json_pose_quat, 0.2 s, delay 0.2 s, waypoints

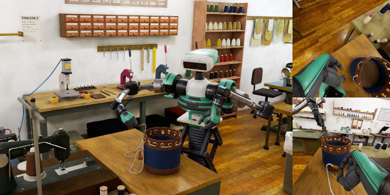R 482 -198 1025, -26 54 -80, 66 70 26, 0, tips 18 36 106, 19 54 108, 6 45 62, -10 42 56, -22 41 51. L 486 220 1133, 2 -74 -67, -50 -59 63, 8, tips 15 -31 124, 15 -63 126, 7 -44 74, -10 -40 66, -22 -39 59. Base. Camera 2010 835 1708, -81 -52 -25, -54 84 2
{"right": {"position": [0.482, -0.198, 1.025], "rotation": [0.223, -0.314, -0.896, -0.222], "gripper": 0.000, "thumb": [0.018, 0.036, 0.106], "index": [0.019, 0.054, 0.108], "middle": [0.006, 0.045, 0.062], "ring": [-0.010, 0.042, 0.056], "little": [-0.022, 0.041, 0.051]}, "left": {"position": [0.486, 0.220, 1.133], "rotation": [0.389, 0.884, -0.233, 0.113], "gripper": 0.008, "thumb": [0.015, -0.031, 0.124], "index": [0.015, -0.063, 0.126], "middle": [0.007, -0.044, 0.074], "ring": [-0.010, -0.040, 0.066], "little": [-0.022, -0.039, 0.059]}, "base": [0.000, 0.000, 0.000]}

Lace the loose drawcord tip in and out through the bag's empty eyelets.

{"right": {"position": [0.449, -0.092, 1.064], "rotation": [0.196, -0.207, -0.916, -0.282], "thumb": [0.018, 0.040, 0.103], "index": [0.020, 0.049, 0.105], "middle": [0.006, 0.044, 0.063], "ring": [-0.010, 0.041, 0.057], "little": [-0.021, 0.040, 0.052]}, "left": {"position": [0.483, 0.210, 1.144], "rotation": [0.427, 0.882, -0.158, 0.122], "little": [-0.021, -0.040, 0.058]}}
